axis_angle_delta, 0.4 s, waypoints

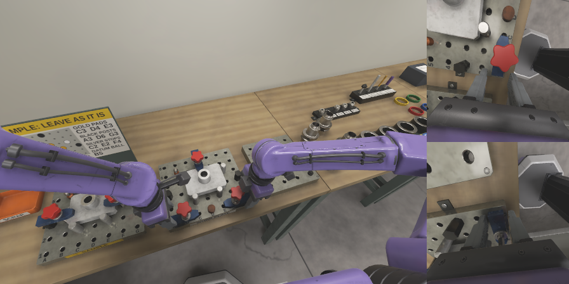R 362 -162 15, -2 17 -98, -99 -13 0, 42. L 332 76 59, 2 -17 -99, -99 -13 0, 42. Base. Camera 127 -14 588, 64 -11 -76, -17 -99 0

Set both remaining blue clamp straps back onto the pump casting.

right position: 0.0 0.0 0.0; rotation: -0.57 0.07 -0.82 0.2
left position: 0.0 -0.7 -4.3; rotation: -0.30 -0.68 0.67 0.3
base: 0.0 0.0 0.0
